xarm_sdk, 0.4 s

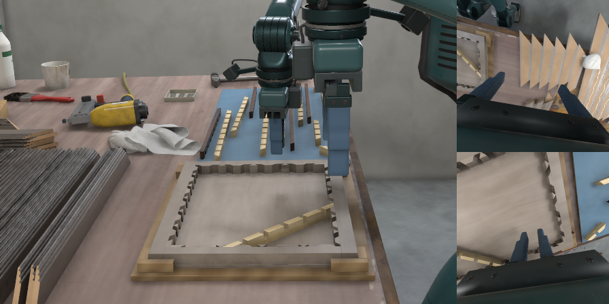R 397 -127 99, -1 -12 -99, -12 -99 12, 20. L 328 420 266, 0 -1 -100, 1 100 -1, 110. Base. Camera 380 1216 516, 8 -95 -30, -100 -7 -4
right.set_servo_cartesian([396.9, -126.7, 99.0, 173.3, -0.5, -6.9])
right.set_gripper_position(157)
left.set_servo_cartesian([328.0, 419.6, 266.0, -179.5, 0.2, 179.5])
left.set_gripper_position(850)
base.move(0.0, 0.0, 0.0)

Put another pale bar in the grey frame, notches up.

right.set_servo_cartesian([400.1, -244.2, 99.3, 168.9, -0.3, -35.0])
left.set_servo_cartesian([328.0, 419.7, 266.1, -179.6, 0.2, 179.5])
base.move(0.0, 0.1, 0.0)
